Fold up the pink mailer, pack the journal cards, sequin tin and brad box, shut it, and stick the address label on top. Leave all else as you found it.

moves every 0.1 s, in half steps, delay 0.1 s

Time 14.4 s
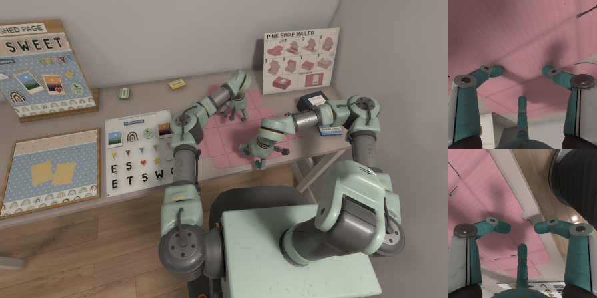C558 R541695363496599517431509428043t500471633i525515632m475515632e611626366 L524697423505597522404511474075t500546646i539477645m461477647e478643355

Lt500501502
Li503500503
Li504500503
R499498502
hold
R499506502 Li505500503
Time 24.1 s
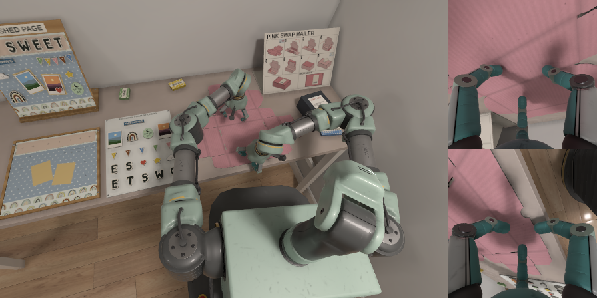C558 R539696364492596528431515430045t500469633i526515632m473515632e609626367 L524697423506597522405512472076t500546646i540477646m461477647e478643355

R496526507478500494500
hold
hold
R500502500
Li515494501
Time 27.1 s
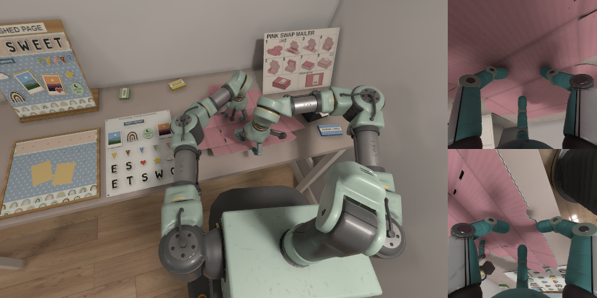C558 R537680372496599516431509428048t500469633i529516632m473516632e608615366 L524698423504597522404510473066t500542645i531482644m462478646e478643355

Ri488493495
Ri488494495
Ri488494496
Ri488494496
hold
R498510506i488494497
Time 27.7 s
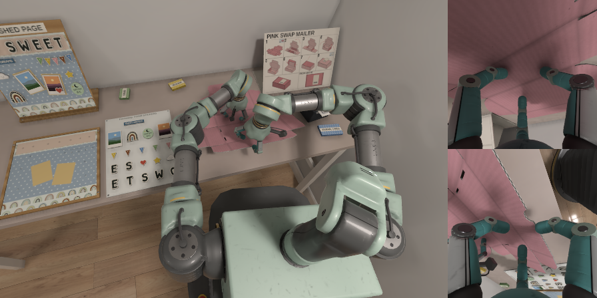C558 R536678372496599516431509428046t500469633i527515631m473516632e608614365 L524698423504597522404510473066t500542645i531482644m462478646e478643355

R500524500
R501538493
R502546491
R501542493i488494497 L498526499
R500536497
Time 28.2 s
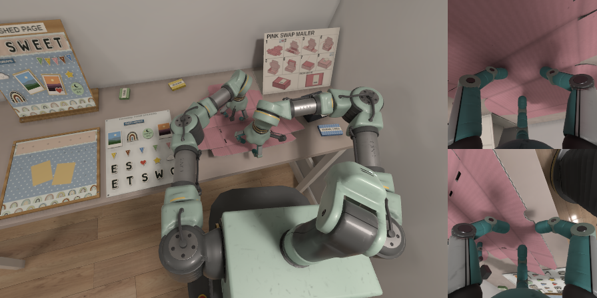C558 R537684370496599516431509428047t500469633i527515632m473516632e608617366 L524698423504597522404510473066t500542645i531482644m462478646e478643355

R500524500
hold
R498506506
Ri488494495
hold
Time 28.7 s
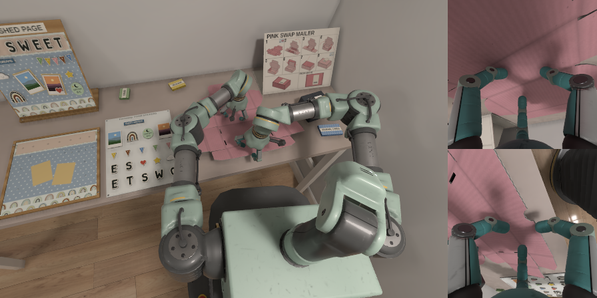C558 R538687369496599516431509428047t500469633i527516633m473516632e609620366 L524698423504597522404510473066t500541645i531482644m462478646e478643355

hold
R497502503i488494494
R498504499t500499501i489495495m499501501
R500506494
R502504489i491496496
R504504480507500504500i492497497
R507502474512502505500i494499498
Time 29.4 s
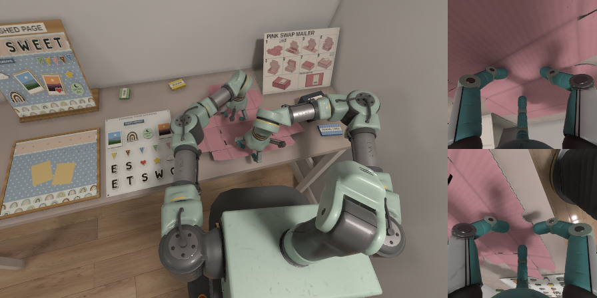C558 R538688367496599516431509428045t500468633i524513631m472516633e609621366 L524698423504597522404510473066t500542645i531482644m462478646e478643355

R505502476i501501501
Ri508504503
R502498494503500500500i509504503
hold
R500498500
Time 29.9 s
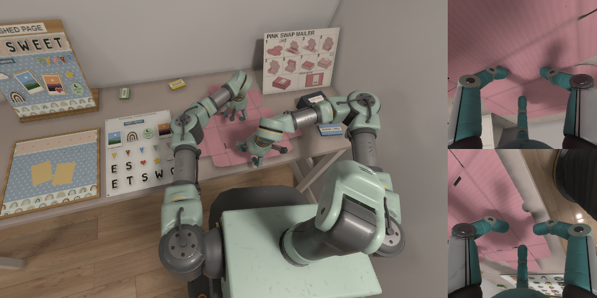C558 R539689364494597522430511429046t500468634i525515632m472516633e610621366 L524698423504597522404510473066t500541645i531482644m462478646e478643355

hold
R489512498506500502500t500496504i505502505m496502504
R468532494517500505500
R457544489522498506500
R455542490519498506500e445520508
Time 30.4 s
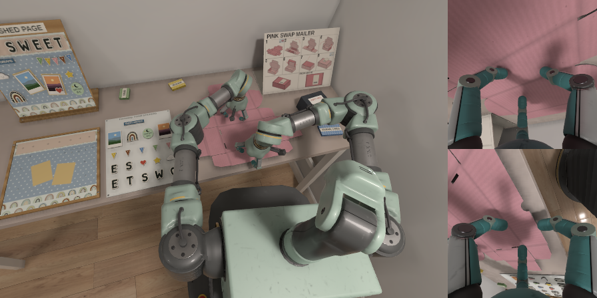C558 R537691364493596526430514430056t500464637i532518637m469518637e608622366 L524698423504598522404510473066t500541645i531482644m462478646e478643355

R466532494512500505500m500500501e456516504
R473526498507500504500e466514502
R483522501506500502500e477516501
R491518508e492518501
R504510514
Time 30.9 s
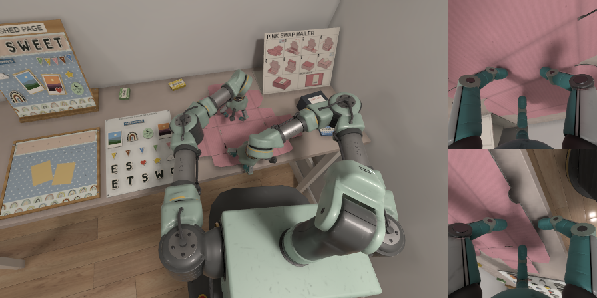C558 R530698363490594534430518431057t500464638i532518638m468518638e599625368 L524698423504597522404510473066t500541645i531481644m462478646e478643355

R514506518
R521502516
R522500517
R524500515
R525500517
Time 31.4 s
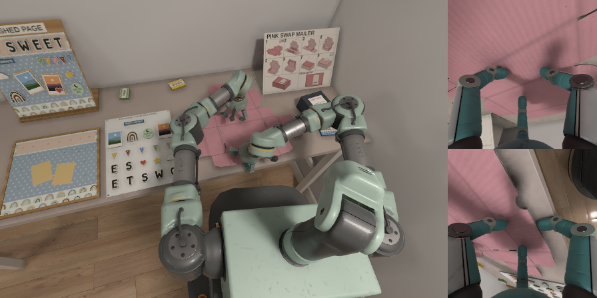C558 R533699366490593534430518431056t500464638i531518637m468518638e602627367 L524698423504597522404510473066t500541645i531481644m462478646e478643355

R522500517i501500501
R517500520
R511500521
R507498522i501500501
R506494521
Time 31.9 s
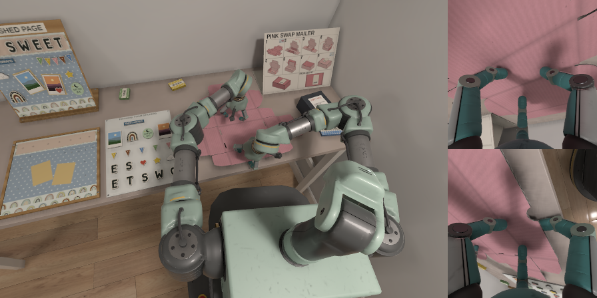C558 R537699369490593534430518431057t500464638i531518638m468518638e608627367 L524698423504597522404510473066t500541645i531481644m462478646e478643355

R502486515
R501482508
hold
R499492502i500499500
hold
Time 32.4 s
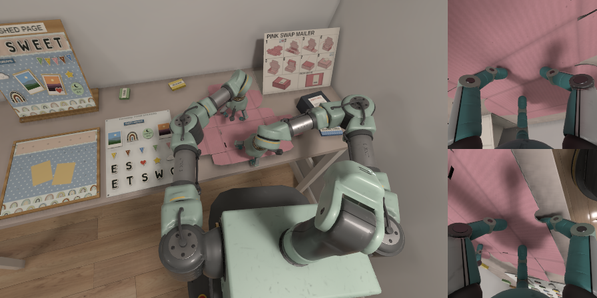C558 R537696372490593535430518431057t500464638i532519638m468518638e609625367 L524698423504597522404510473066t500541645i531481644m462478646e478643355

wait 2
R497494500 L498514499
R497490500i499499499 L498504499
R497488500 L498490499
R496486499 L500476494501508498500
Ri499500500 L503472481498542506500
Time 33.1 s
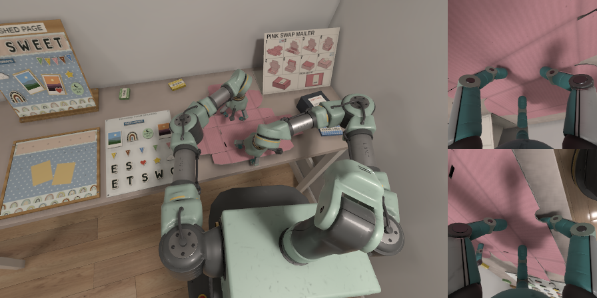C558 R537696372490593534430518431057t500464638i532518638m468518638e609625366 L524698423504598522404510473067t500542645i532481645m462478646e478643355

L509472465497584513500t500502501i505497501m499499500
L511476454493616517500
L512484452493626517500
L510504464494596513500m499500500
Ri500501500 L506526478
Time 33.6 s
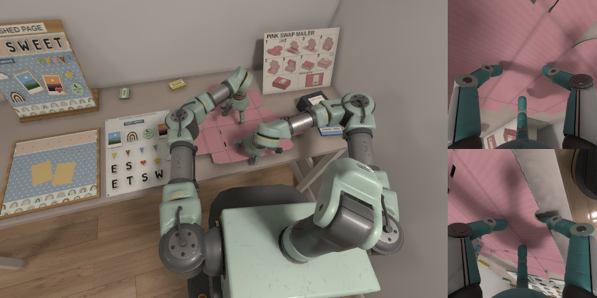C558 R536694372490593535430518431057t500464638i531518638m468518638e609624367 L525694418506599516403503524076t500546647i540477647m461477646e475638355

L502544489
R500496497 L500548494
R500484497 L498542496
R499472502
R496462510i499499499 Li503498503
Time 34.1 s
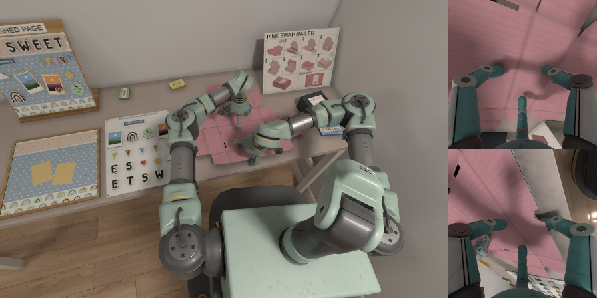C558 R536694371490593535430518431058t500464638i533519639m468518638e609624367 L526697414507599511412501547074t500546647i537479644m460477646e475639355

R494460522i498499498 Li505497505
R491458535 Li506496506
R486458546i496497498 Li507495507
R482464556500500500500i493496497 Li508495507
R479474567503500500500i491494497e487482499 L496534505i509494507
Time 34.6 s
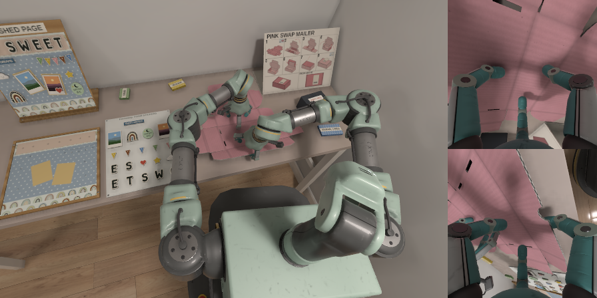C558 R535687375490593535430518431062t500464638i538522639m468518638e609619366 L527697414507599509412502547073t500546647i536480643m460477646e476639355

R477488575506500502500i488493497 Li511493507
R477504578507500501500i487492497 Li511492506
R481516571507500501500i486492496 Li511492505
R484526561507500501500i486492496 Li511492504
R486530549509500502500i488494496 Li512492504
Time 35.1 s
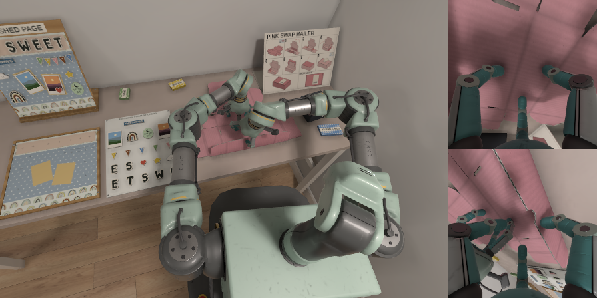C558 R532685387490592537430519431060t500464638i536520638m468518638e606619366 L527698414507599509412502547074t500546647i537479646m460477646e477639356

R488532538
R493524526i494497499 Li513491503
R497512513i496498501 Li514491503
R504490493500500500500i497499502 Li514490503
R509474471496500499500i498499503 Li515490503
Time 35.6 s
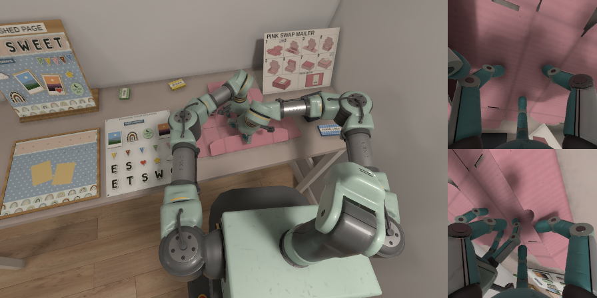C558 R530689394489591539430521432054t500464638i528516634m468518638e605622367 L527697414507599510412502547074t500546647i537479647m460477646e477639356

R516466445490500496500i499500503 Li515489502
R522466426484500494500i500501502 Li516490502
R522460429474500490500i502502502 Li515490502
R525450445465506491500t500502498i503502501m504498495 L497528497i515490502
R562452469467530501500t500506495i504502500m504497495 L497510497i516490502
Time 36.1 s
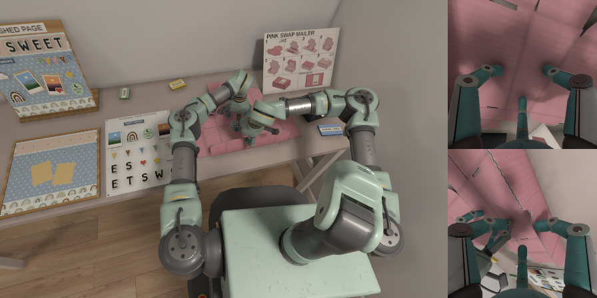C558 R533684384491594533431518430054t500464638i527516638m468518638e607617366 L526697415507599509412502547075t500546647i539477646m460477646e477639356

R604462487475560510500m504498496 L497490497
R644478496484584515500m503498498e637506466 L498472493505504504500
R658492495488596516500 L502460480500512506500
R648524480491600516500 L500464452496520507500i506498500
R626552469491594516500t500499502i497498499m503498499 L493478417492528509500i491506499
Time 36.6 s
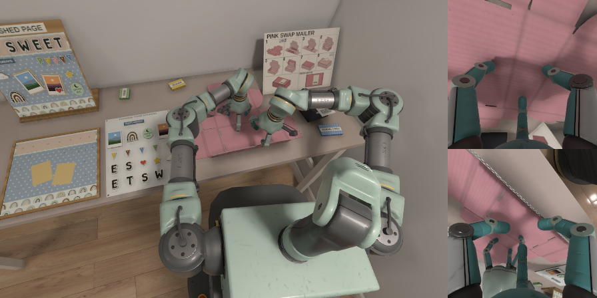C558 R549678381495598519412504453049t500470633i531518638m474515633e625615361 L526696415506599510412501548085t500546647i550469649m460477646e475637356

R583554469495568512500t500504499i488493494m510494495 L488498380488536511500i488508498
R543534482498540506500t500501499i496498495m499500500 L485512362485540511500i489507498
Ri499499497m497502502 L488524389488530508500
Rt500499500i502501499 L493536432490518505500
L495546472
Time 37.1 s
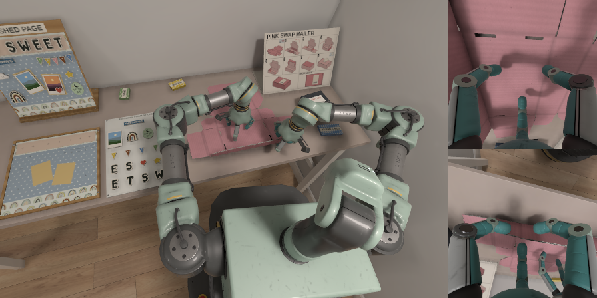C558 R569685377495598518400495502041t500471632i525515633m477513632e641624355 L525694394501600503426499567077t500546647i541476647m460477646e465634354

L499550492
L500538497
hold
Lm499499501
hold
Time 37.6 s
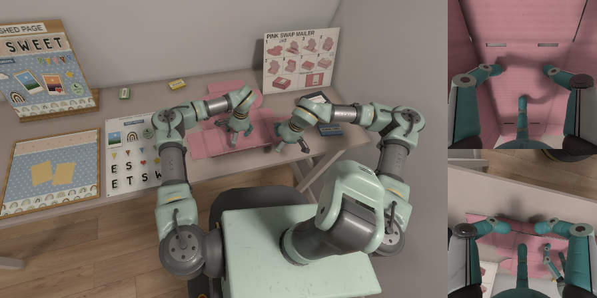C558 R569685376495598518400495502043t500471632i526515633m475514633e641624355 L524699391500600500428500569076t500547647i541477645m461478646e465637354

hold
Li498499502m499498502
R498500496
R498500487
R496512489506500502500 Li498499502m498498502
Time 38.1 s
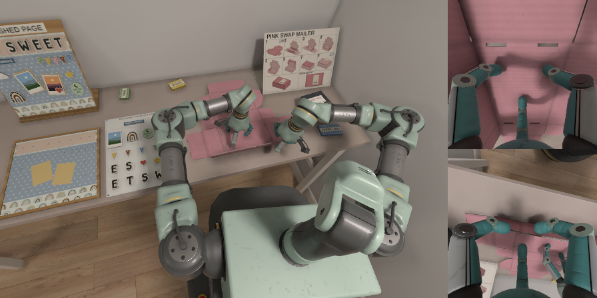C558 R569685376495598518400495502043t500471632i526515633m475514633e640624355 L524699391500600500427500569076t500546646i541477646m461478646e465637354

R494534500514500505500
R494550513524494505500 Li497499502
R497556519531484504500 Li497499503
R500544518523468499500 Lm498497502
R504524517503452487500 Lm497497502
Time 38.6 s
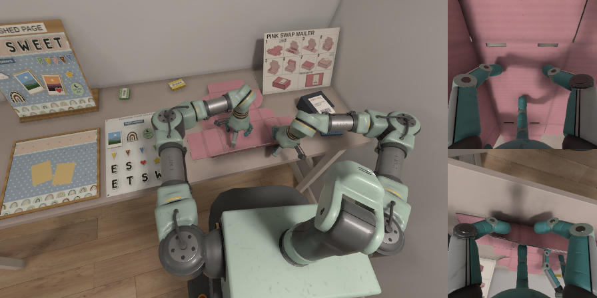C558 R568692378492595530400493497043t500471632i526515633m475514633e642629355 L524699391500600500428501569076t500546647i541477646m461478646e465637354

R504506517483442480500
R504498517470436474500e477458514 Li497499502
R504494520473420473500
R507492528484398473500
R505492534494376476500 Lm496496502
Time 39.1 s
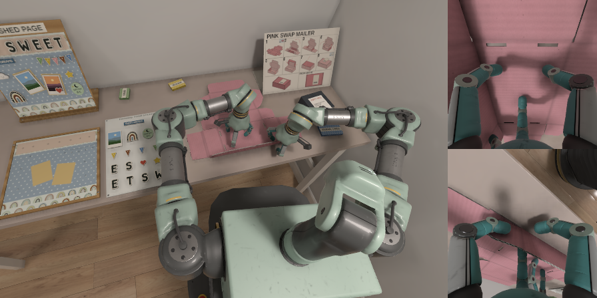C558 R569694381495599516410503456043t500471632i526515633m475514633e640626356 L524699391501600499428501569076t500546647i541477647m461478647e465637354

R500492540502364480500 Li496499502
R484494531503382484500t500502500i499499499m502499499
R463496512504422490500t500505499i495497498m505497498 Li496499501
R443498492502468494500t500509497i489494495m511494495 Lm496496501
R431498479500502500500t500513493i483490490m517490489
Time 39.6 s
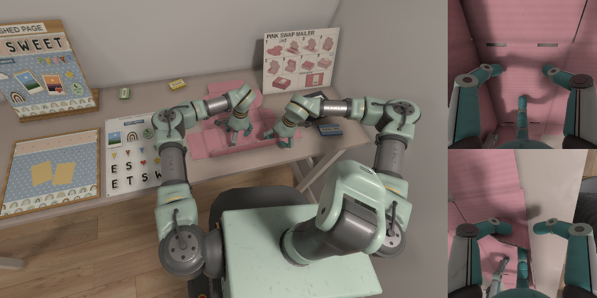C558 R567693386496599513465511407036t500474632i523513631m478513631e635619357 L524699391501600499428501569076t500546647i541477647m461478647e465637354

R432500475499518502500t500512494i485492491m515491491 Lm495495501
R442498478499520504500t500511494i484492490m512493492
R451498483500518503500t500505499i492496496m503500500e457500516
R455498485500516503500t500506500i493496499m499502505 Li495498501
R459488486t500504499i496498499m498502503
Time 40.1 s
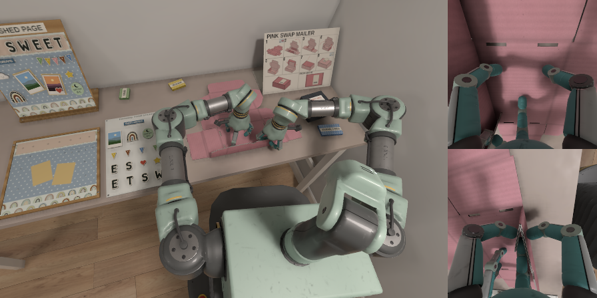C558 R557694382497599513456511411009t500483629i514508627m496501622e626620361 L524699391500600499428501569076t500546647i541477647m461478646e465637354

R475474489500500500500t500500499i500500499m498501500 Lt500499500m494495502
R492452493500492500500t500502497i499500498m499499499 Lm494494502
R511430496501488498500t500501497i499500497m498500498
R533428523499500502500t500498499i500500498m498501499 L498520496
R555442567492522509500t500496499i502501498m497502500 L500502497m494495501
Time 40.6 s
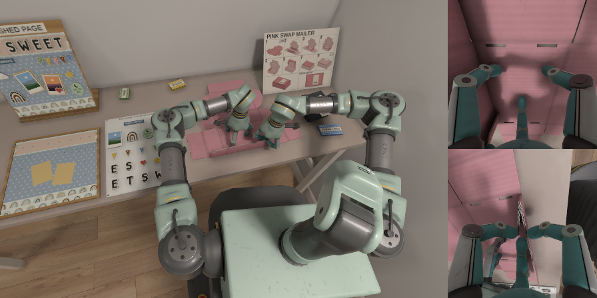C558 R554687381496599514458511410011t500483628i514509628m494502622e623616362 L524699391501600500428501569076t500545647i540476646m460477647e465637354

R573462611485546514500t500491502i508504503m487508506 L500482497502482501500t500501500i495500501
R583476636481560518500t500491503i509505504m485509508 L500464500502454501500i496500501
R572490643480564517500t500493504i508504505m486509508 L500456503502432501500
R550506643481564515500t500496502i505503503m491506505 L496458507502428501500i503501500m503502500
R523522635481562513500i503502502 L492474512502432501500i504501499m505504499
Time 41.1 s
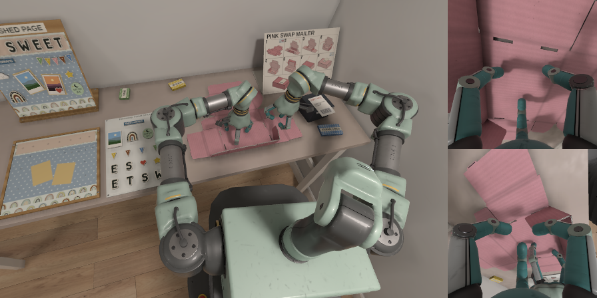C558 R567680403490599505431497427037t500472632i523514631m478512630e631615359 L524694392500600500414500551078t500546647i535476647m455472648e464635354

R504536620482554511500t500499500 L487488524500436500500
R491544607484548510500m498501501 L484498531501434498500e511518502
R487552590485544508500t500499500i501500500 L483504538500428500500i501500500m501501500e517524502
R490568566485544505500 L480506544500416500500
R493576539486540504500 L478512547500414500500
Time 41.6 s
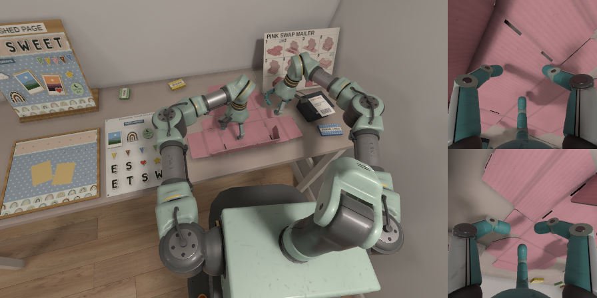C558 R568688426483598497411483457043t500470632i525515633m474515632e615623365 L522693397500600500400500506076t500546647i539477647m460476647e465636354

R497560516490530502500 L484524534500436500500
R499532504496516502500 L490538518
L496546505
L498548499503496500500
hold
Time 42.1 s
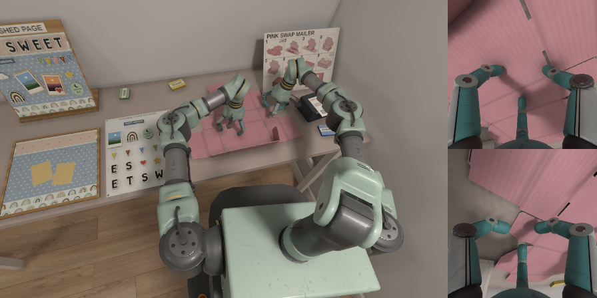C558 R567697430480598494406480473044t500470632i526515633m474515632e604631367 L520699403500600500404500472076t500546647i540477646m460477646e468642354

L497530497
hold
hold
Li499498502m499500501
hold
Li499497502
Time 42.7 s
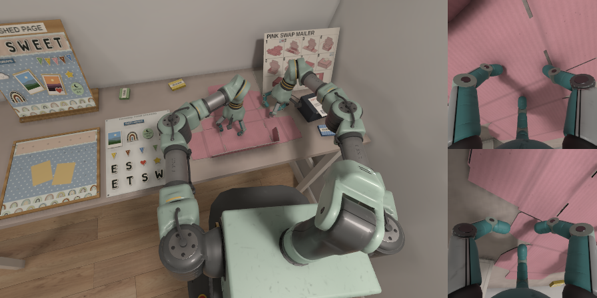C558 R567697429481598494406480472044t500470632i526515633m474515632e604632367 L520699403501600501404501472076t500546646i540478646m461477646e469642354

Lt500499501
R497498497 Lm498499501
hold
Li499496502
hold
R500498500
hold
Li498496502
R498510499 Li498495502m497499501
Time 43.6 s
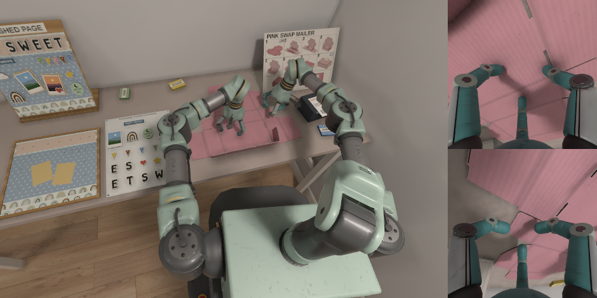C558 R567697429481598494406480472044t500470632i526515633m474515632e604632367 L520699403501600500404501472076t500546647i540478646m461477646e469642354

R498526499
R495532496 Lt500500501
R493526496
R486514495
R480506493 Li498495502
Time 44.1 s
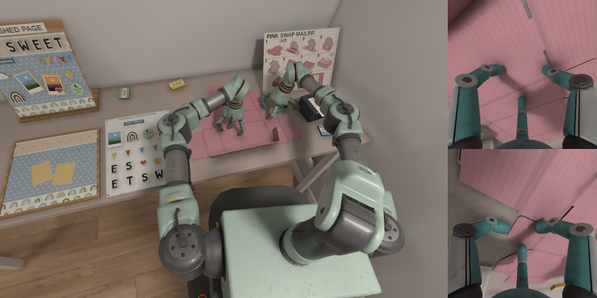C558 R566701429481598494406480473044t500470632i526515633m474515632e603634367 L520699403501600500404501472076t500546647i540478646m461477646e469642354

R478500492 Li498494502m497499502
Rt500500501
R487500494
R488500495t500503500
R488496495t500504499 Lm496499501
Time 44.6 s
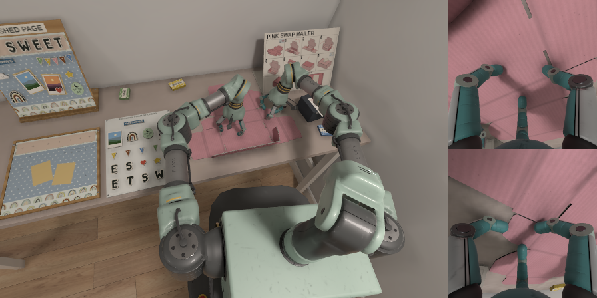C558 R564701429481598495406480473046t500467633i526515633m474515632e602634367 L520699403501600501404501472075t500546647i540478647m461477647e469642354

R491492495t500505499 Li499493501
R491486495t500507499
R491480495 Lm496498500
R487474494t500508497 Li499492501
R484468494t500509497 Lt500500499
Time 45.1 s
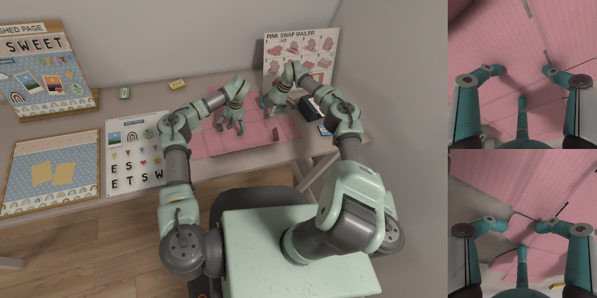C558 R564699429481598495406480473046t500466635i526515633m474515632e603633367 L520699403501600501404501472076t500546647i540478646m461477647e469642354

R477460490t500510496
R470454489
R457454486t500510495 Lm496498501
R442456481t500510496 L497530497500500503500t500500501i499491502
R428466476t500509497
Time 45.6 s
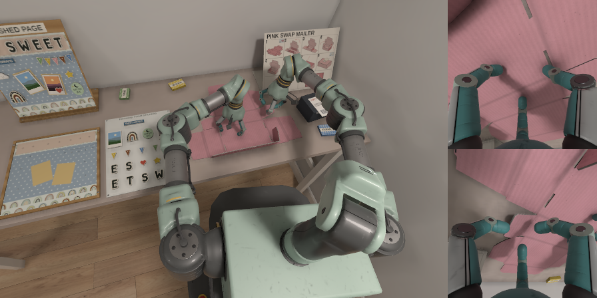C558 R561691428481598495406481473044t500470631i526515633m474515632e603628367 L520699403501600500404501472076t500546646i540478646m460477646e468643354

R419478474
R416498474t500502502 Lt500500501i499491502
R419512474t500498504
R423528475t500495505 Lm496499502
R429544478t500493506
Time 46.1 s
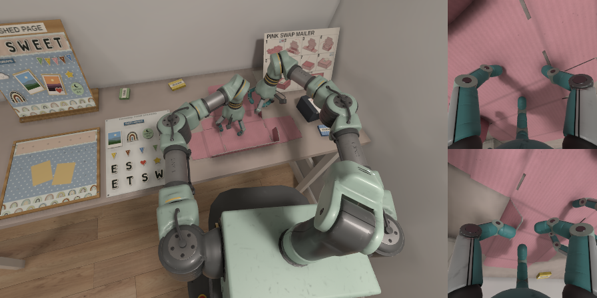C558 R546687423481598495406480472038t500479629i526515633m474515632e596625368 L519699403501600500404501472076t500545646i540476646m460476646e469642354

R439554481t500493504 Lt500502501
R451558486t500494502
R480530493
R510488504t500497501
R542452513
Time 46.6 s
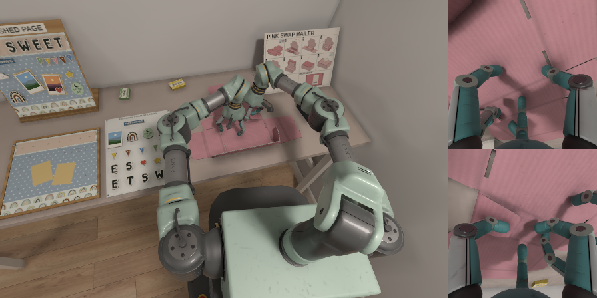C558 R536697420481598494406480472044t500469634i526515633m474515632e589631368 L519699403501600500404501472076t500545647i540477647m460476647e469642354

R566438518t500499500 Lt500502500
R573428516 Lt500503500i500492501
R572416512t500501499 Lm495499500
R579424498t500502499
R598452482
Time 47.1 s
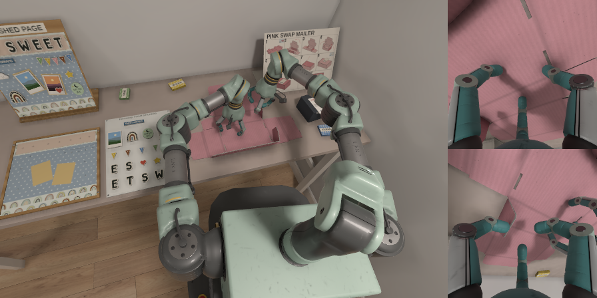C558 R548683423480598495406480473045t500469634i526515633m474515632e597624368 L519699403501600501404501473076t500546646i540477646m460477647e468643354

R621486465
R639506454
R647516448 Lt500503501
R649518445
R638524448 Lm495499502
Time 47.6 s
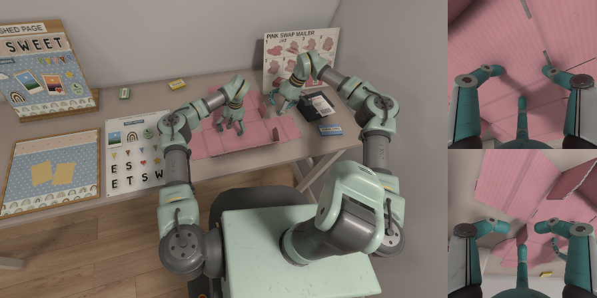C558 R573681416481598495406480472044t500470633i526515633m474515632e622620363 L520699403501600500404501473076t500546646i540477646m460477646e469642354

R622532455
R590556467 L497530497
R555582479
R528584490 L497530497
R510562495 Li501491502
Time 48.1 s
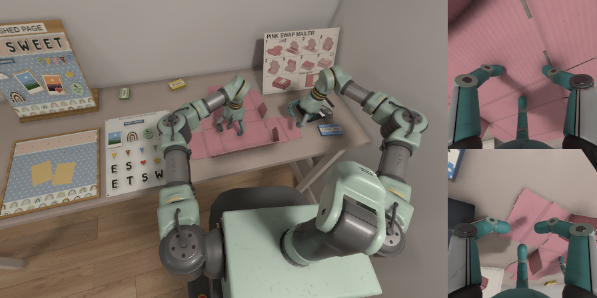C558 R593691409480598495406480472044t500470633i526515633m474515632e642624354 L520699403501600501404501473076t500546647i540477646m460477647e469642354

R501532498
hold
Li501490502
Lm495498501
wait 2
R497516500
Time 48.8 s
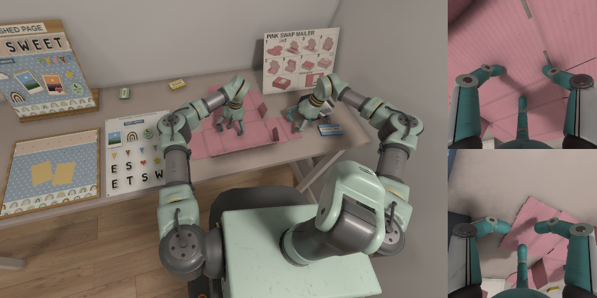C558 R594697408481598494406480472044t500470633i526515633m474515632e643629353 L520699403501600500404501473076t500546647i540478647m460477647e468642354

R497528500
R493532499
R489524498 Li502489501m495497500
R483510495
R478504494
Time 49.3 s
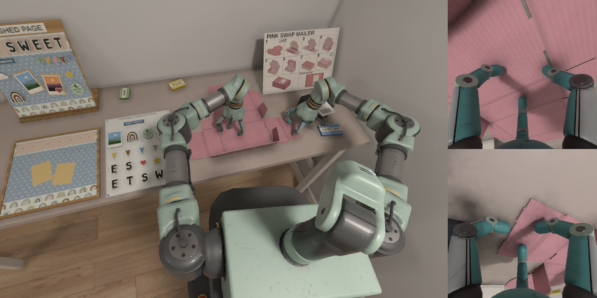C558 R593701408481598494406480472044t500470633i526515633m474515632e643631354 L520699403501600500404501473076t500546647i540477647m460477647e468642354

R481500494
hold
R490500496
R491498498t500502499
R491494498t500503499
